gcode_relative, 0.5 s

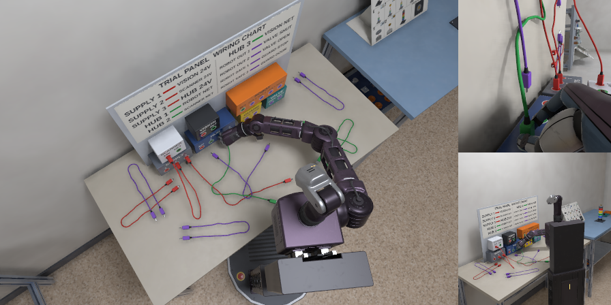R 490 225 45, 51 47 -72, -69 72 -2, 2, tips 17 30 104, 13 50 105, 6 38 52, -8 36 47, -18 35 43. Base. Camera -114 237 1322, 38 -3 -92, -9 -100 -1

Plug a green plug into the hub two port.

G91 G1 X-6.2 Y-4.4 Z0.5 A0.0 B0.0 C0.0 S16.7
M100 (thumb) 1.7 -27.3 6.8
M100 (index) -3.9 30.9 8.4
M100 (middle) 0.0 -1.5 4.1
M100 (ring) 0.1 -1.6 2.1
M100 (little) -0.2 -1.0 2.6
